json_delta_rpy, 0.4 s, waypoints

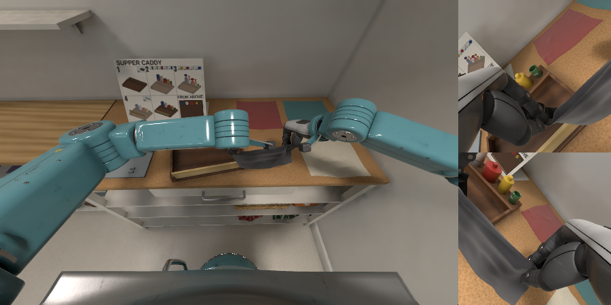R 478 -197 960, 0 0 -100, 95 30 0, 0, tips 14 38 125, 22 50 126, 4 47 125. L 463 -13 960, 1 -1 -100, -100 -8 -1, 0, tips 11 -40 122, 21 -45 124, 3 -45 124. Base. Head 0 52. Camera 143 0 1358, 62 0 -79, 0 -100 0

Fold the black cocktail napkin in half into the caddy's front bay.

{"right": {"position": {"x": -13.2, "y": 69.4, "z": -3.5}, "rotation": {"roll": 0.4, "pitch": 0.3, "yaw": 6.8}, "thumb": {"thumb_x": 5.5, "thumb_y": 39.8, "thumb_z": -20.6}, "index": {"index_x": -3.8, "index_y": -26.0, "index_z": -14.0}, "middle": {"middle_x": 0.9, "middle_y": -11.5, "middle_z": -6.9}}, "left": {"position": {"x": -24.6, "y": 68.0, "z": -2.8}, "rotation": {"roll": 0.8, "pitch": 0.5, "yaw": 10.1}, "thumb": {"thumb_x": 9.1, "thumb_y": -27.2, "thumb_z": -14.3}, "index": {"index_x": -3.5, "index_y": 21.0, "index_z": -12.3}, "middle": {"middle_x": 2.1, "middle_y": 10.6, "middle_z": -5.9}}, "base": {"forward": 0.2, "left": 0.0, "turn_left": 0.0}, "head": {"pan": -0.1, "tilt": 0.0}}
